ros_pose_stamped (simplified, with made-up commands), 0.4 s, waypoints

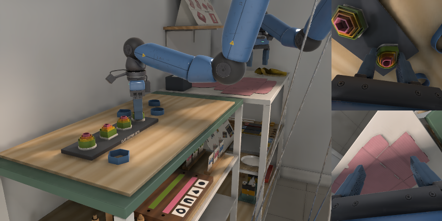R 591 -276 152, 0 0 -100, 0 100 0, 94. L 411 445 47, 0 0 -100, 95 -32 0, 41. Base. Camera -490 789 335, 86 -43 -28, -45 -89 -2
right_pose: {position: {x: 0.5908, y: -0.2762, z: 0.1521}, orientation: {x: 0.000, y: -1.000, z: 0.000, w: 0.000}}
right_gripper: {position: 0.0940}
left_pose: {position: {x: 0.4110, y: 0.4450, z: 0.0466}, orientation: {x: 0.814, y: 0.581, z: -0.001, w: 0.002}}
left_gripper: {position: 0.0413}
base: {forward: 0.0000, left: 0.0000, turn_left: 0.000}

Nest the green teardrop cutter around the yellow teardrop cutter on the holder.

right_pose: {position: {x: 0.5910, y: -0.2765, z: 0.1522}, orientation: {x: 0.000, y: -1.000, z: 0.000, w: 0.000}}
left_pose: {position: {x: 0.4108, y: 0.4447, z: 0.0434}, orientation: {x: 0.814, y: 0.581, z: -0.001, w: 0.001}}
left_gripper: {position: 0.0563}
